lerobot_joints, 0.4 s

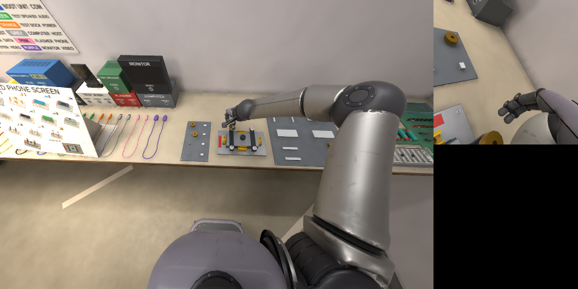R joints 118 21 36 94 75 23 -114, 576 -44 63, 0 0 -100, 94 35 0, 48, tips 13 6 104, 20 66 105, 6 66 105, -8 34 55. Torso joints 763. Base. Head 2 58. Camera 120 1 598, 53 2 -85, 4 -100 0
{"j1.pos": 118.3, "j2.pos": 21.3, "j3.pos": 35.7, "j4.pos": 94.2, "j5.pos": 75.0, "j6.pos": 22.7, "j7.pos": -113.5, "grip.pos": 60, "thumb_x.pos": 13.3, "thumb_y.pos": 5.5, "thumb_z.pos": 104.4, "index_x.pos": 20.1, "index_y.pos": 66.4, "index_z.pos": 105.4, "middle_x.pos": 5.6, "middle_y.pos": 66.3, "middle_z.pos": 105.4, "ring_x.pos": -8.2, "ring_y.pos": 33.9, "ring_z.pos": 55.3, "t1.pos": 763.3, "forward.pos": 0.0, "left.pos": 0.0, "turn_left.pos": 0.0, "pan.pos": 2.4, "tilt.pos": 57.9}

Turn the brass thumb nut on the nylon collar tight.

{"j1.pos": 118.2, "j2.pos": 21.5, "j3.pos": 35.5, "j4.pos": 93.9, "j5.pos": 75.4, "j6.pos": 22.5, "j7.pos": -114.1, "grip.pos": 38, "thumb_x.pos": 12.4, "thumb_y.pos": 16.8, "thumb_z.pos": 104.6, "index_x.pos": 20.0, "index_y.pos": 65.9, "index_z.pos": 105.4, "middle_x.pos": 5.6, "middle_y.pos": 66.4, "middle_z.pos": 105.5, "ring_x.pos": -8.1, "ring_y.pos": 33.9, "ring_z.pos": 55.4, "t1.pos": 763.3, "forward.pos": 0.1, "left.pos": -0.2, "turn_left.pos": 0.0, "pan.pos": 2.5, "tilt.pos": 57.9}
